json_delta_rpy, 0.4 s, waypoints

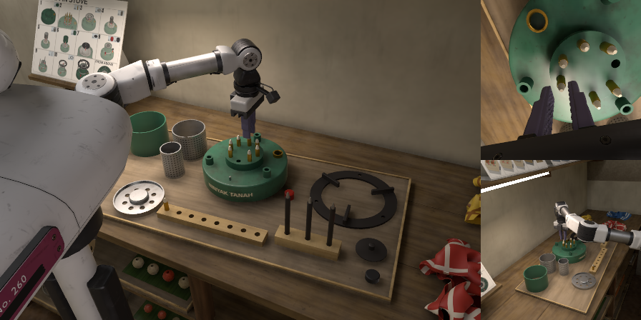R 799 -203 141, 0 1 -100, -97 23 0, 19. Base. Camera -163 -446 779, 77 22 -60, 23 -97 -5

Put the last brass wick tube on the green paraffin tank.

{"arm": {"position": {"x": -55.7, "y": 41.8, "z": 20.7}, "rotation": {"roll": 0.1, "pitch": 0.1, "yaw": 0.0}}, "base": {"forward": -0.1, "left": 0.1, "turn_left": 0.0}}
